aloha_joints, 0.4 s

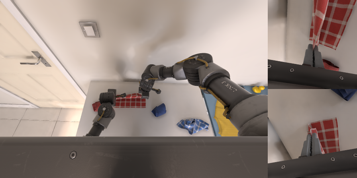R joints 66 3 -119 65 -50 -17 67, 518 -77 837, 14 1 -99, -99 5 -14, 2. L joints 1 -3 -23 91 26 -63 -97, 495 141 849, 48 -2 -88, -88 4 -48, 2. Torso joints 940. Base. Head 0 60. Camera 117 -1 1619, 50 0 -87, 0 -100 0
[0.012, -0.044, -0.397, 1.596, 0.460, -1.104, -1.692, 0.02, 1.161, 0.057, -2.069, 1.140, -0.870, -0.299, 1.165, 0.02, 0.940, 0.000, 0.000, 0.000, 0.000, 1.046]

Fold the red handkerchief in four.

[0.144, -0.022, -0.450, 1.604, 0.538, -1.350, -1.708, 0.05, 1.215, 0.089, -2.040, 1.234, -0.907, -0.347, 1.203, 0.00, 0.940, 0.000, 0.000, 0.000, 0.000, 1.046]
